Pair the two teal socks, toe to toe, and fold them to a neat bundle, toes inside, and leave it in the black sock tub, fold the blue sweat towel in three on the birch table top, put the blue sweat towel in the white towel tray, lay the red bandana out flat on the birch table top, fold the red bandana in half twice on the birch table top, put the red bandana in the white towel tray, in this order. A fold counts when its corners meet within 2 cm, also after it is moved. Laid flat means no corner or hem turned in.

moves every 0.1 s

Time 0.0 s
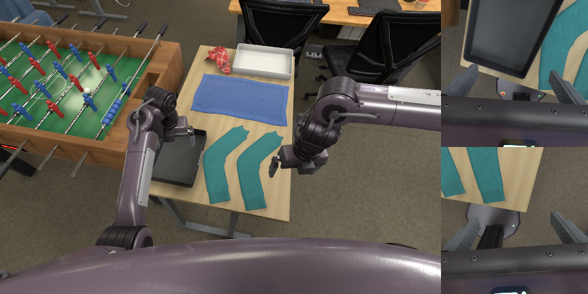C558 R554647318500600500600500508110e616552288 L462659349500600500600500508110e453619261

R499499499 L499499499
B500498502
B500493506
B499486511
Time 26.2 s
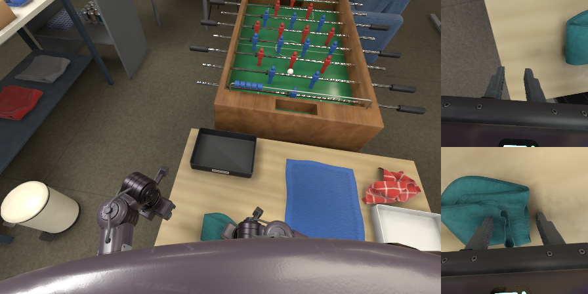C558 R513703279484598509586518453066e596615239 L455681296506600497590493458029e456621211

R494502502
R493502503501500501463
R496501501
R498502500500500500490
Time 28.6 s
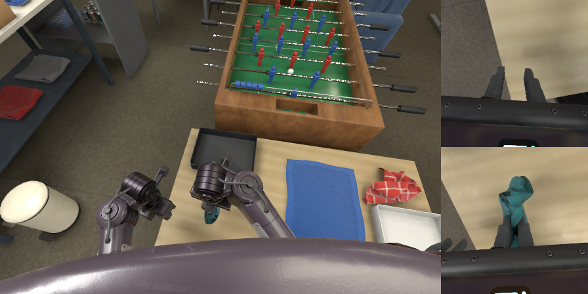C558 R497664300502600510594502466009e555625234 L455681295506600497590493458029e457621210

hold
hold
hold
R500499499500500499500
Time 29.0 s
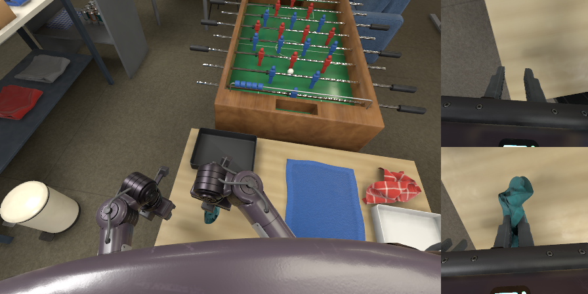C558 R497664300502600510594502466009e555625234 L455681295506600497590493458029e456621210

hold
hold
hold
hold
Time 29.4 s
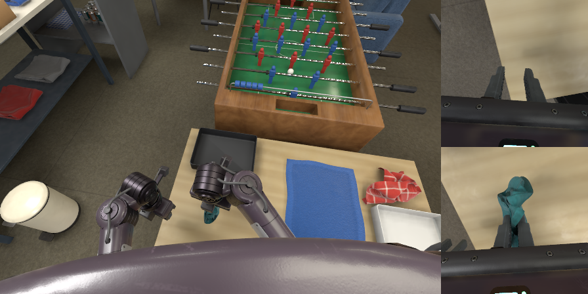C558 R497664300502599510594501466009e555625235 L455681295506600497590493458029e456621210

hold
hold
hold
hold
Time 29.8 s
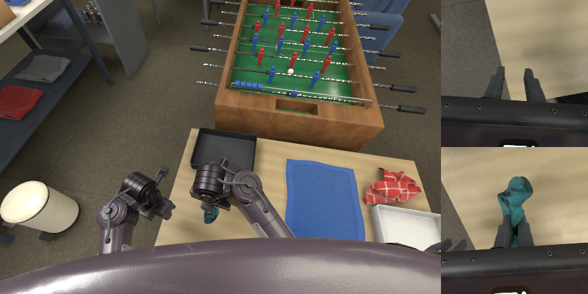C558 R497664300502599510594501466009e555625235 L455681295506600497590493458029e456621210

hold
hold
hold
hold
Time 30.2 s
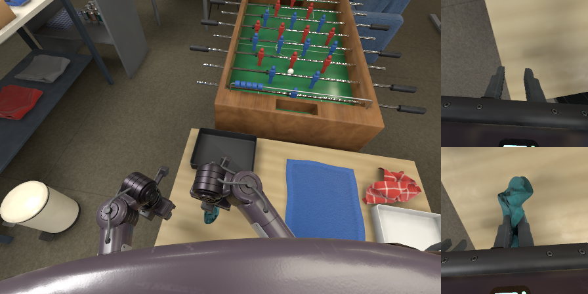C558 R497664300502599510594501466009e555625235 L455681295506600497590493458029e456621210

hold
hold
hold
R498499509501499500500
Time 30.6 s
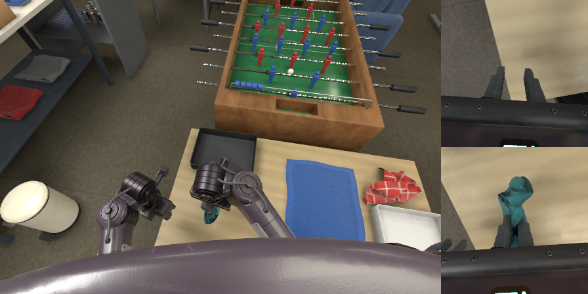C558 R497664301502599510594501466009e555625235 L455681295506600497590493458029e456621210

R495498522
R491496538502498499500
R488495550503497499500 L500500500
R487494556503496499500
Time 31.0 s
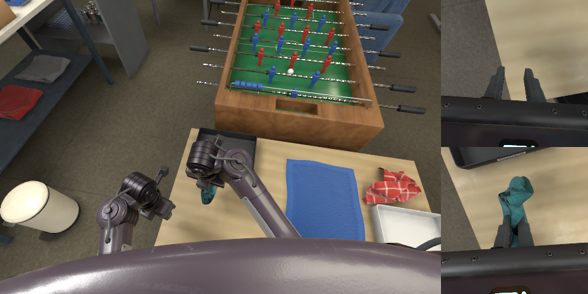C558 R493663319503599513595501469009e550624247 L455681296506600497590493458029e456621210

R487494557503496499500
R488496557503497500500
R491498555503497500500
R497505553
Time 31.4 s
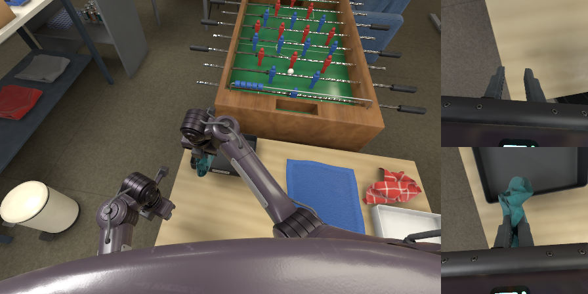C558 R488662344503599516596501474009e544619268 L455681295506600497590493458029e456621210

R503511551501499500500
R508516549
R510519545
R514523534501499502500
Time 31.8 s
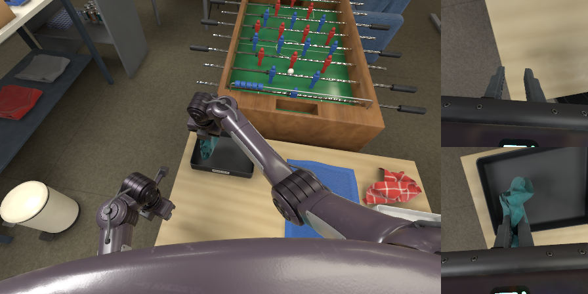C558 R490670365503599516597501474009e543609285 L455681295506600497590493458029e456621209

R518527521502499504500
R523530507502500505500
R526531497502500505500
R529529493501499505500
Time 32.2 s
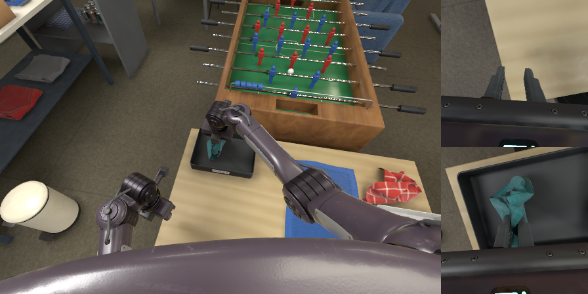C558 R500683368496598518596509475009e549609287 L455681295506600497590493458029e456621209

R530526493501499505500
R531525494501499505500
R530524494501499504525
R528521494501500504500
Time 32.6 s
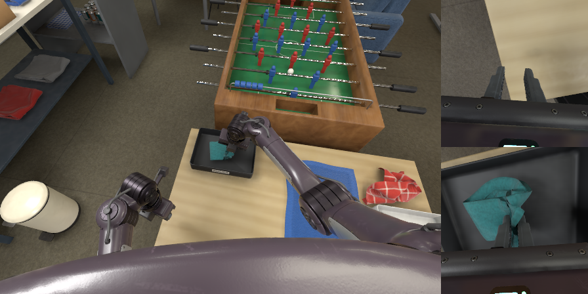C558 R513694366489597519596516476009e558613282 L455681295506600497590493458029e456621209

R524518494501500503500
R516511496
R509504497500500501500
R505499498e505498502
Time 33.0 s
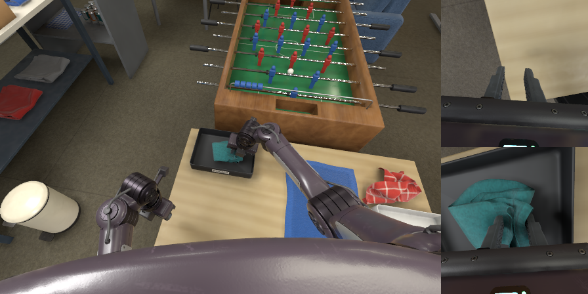C558 R519699365486597520595518476034e563615279 L455681295506600497590493458029e456621210

R504496498
R504489499
R502482498
R501473499
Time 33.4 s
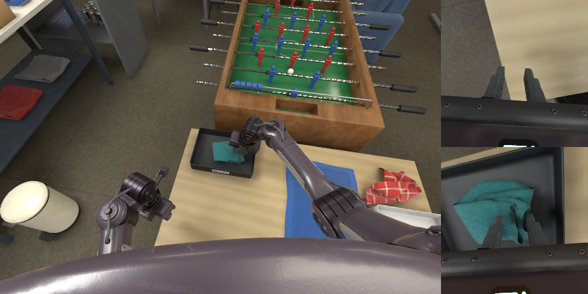C558 R521693364486597520595518476034e565615278 L455681295506600497590493458029e456621209

R500469499
R500475499
R500483499
R500491499
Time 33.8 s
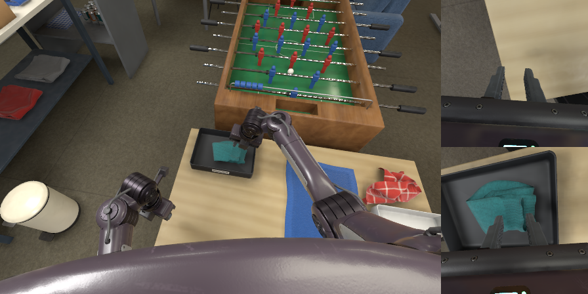C558 R521683364486597520595518476034e565616277 L455681295506600497590493458029e456621210

hold
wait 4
R500499498
hold
hold
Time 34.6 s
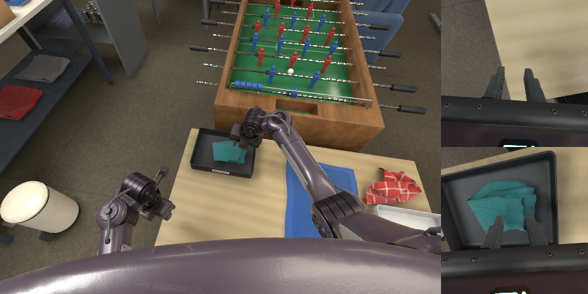C558 R521683364486597520595518476034e565616277 L455681295506600497590493458029e456621210

R500499499
hold
R500498494500497500500 L500500497500502500503
R501498485501493498500 L501500493501504500500
R502497472501488496500 L503501487501507500500
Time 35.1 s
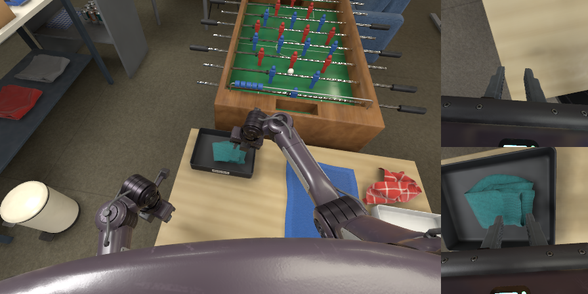C558 R521683360487597520597516483034e566617274 L455681293506600498588493454032e456620208

R503496457501481495500 L505502480501510500500
R505497448501477494500e518508472 L506502476502513500500
R504498444501475494500e520505472 L506501474502514501500
R504499444501475494500 L505500474502514501500
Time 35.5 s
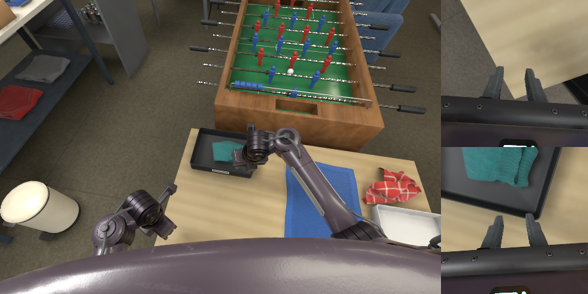C558 R523682338489598517598508518034e574620262 L458682283504600499578496437032e450617200

R504500444500475494500 L506500475502514501500
R504500444500474494500 L506500475502514501500
R504500445500474494500 L506500475501514500500
R504501444499474494500 L506500475501515500500
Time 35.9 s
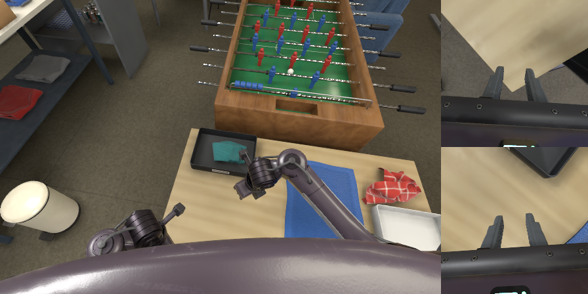C558 R525682314492599514584499554034e584620250 L461682273503600500562498422032e436612192

R505501444499474495500 L507500475502514501500
R504500444499474495500 L506500475502514501500
R504500444499475495500 L506500475501514501500
R504500445499475495500 L507500475501514501500
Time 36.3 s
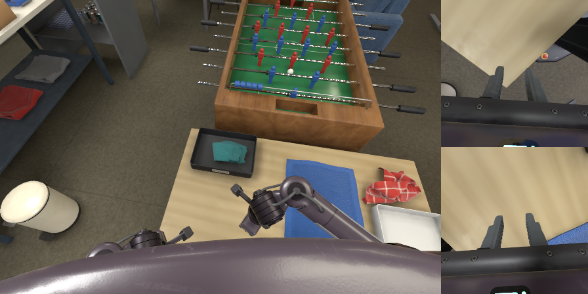C558 R527682289495599511556494582034e596615243 L464682262502600502543501410032e413605195

R504500445499474496500 L507500474501514501500
R504502445499474496500 L507502475501514500500
R504505445499475496500 L507505475501514500500
R503509448499476497500 L506510475501514501500
